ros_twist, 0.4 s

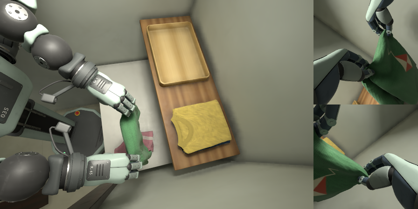R 576 -122 569, 43 7 -90, 89 14 44, 4, tips 12 33 104, 17 50 105, 4 48 106, -11 42 102. L 531 -1 568, 42 -14 -90, -84 31 -44, 2, tips 15 -37 104, 17 -52 106, 4 -50 105, -10 -45 102. Base. Camera 595 -106 965, 5 33 -94, 99 14 10

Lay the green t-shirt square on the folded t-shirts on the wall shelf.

right_twist: {linear: {x: 0.000, y: 0.000, z: 0.000}, angular: {x: 0.00, y: 0.00, z: 0.00}}
right_gripper: {position: 0.000}
right_thumb: {thumb_x: 0.000, thumb_y: 0.000, thumb_z: 0.000}
right_index: {index_x: 0.000, index_y: 0.000, index_z: 0.000}
right_middle: {middle_x: 0.000, middle_y: 0.000, middle_z: 0.000}
right_ring: {ring_x: 0.000, ring_y: 0.000, ring_z: 0.000}
left_twist: {linear: {x: 0.000, y: 0.000, z: 0.000}, angular: {x: 0.00, y: 0.00, z: 0.00}}
left_gripper: {position: 0.000}
left_thumb: {thumb_x: 0.000, thumb_y: 0.000, thumb_z: 0.000}
left_index: {index_x: 0.000, index_y: 0.000, index_z: 0.000}
left_middle: {middle_x: 0.000, middle_y: 0.000, middle_z: 0.000}
left_ring: {ring_x: 0.000, ring_y: 0.000, ring_z: 0.000}
cmd_vel: {linear: {x: 0.000, y: 0.000}, angular: {z: 0.000}}
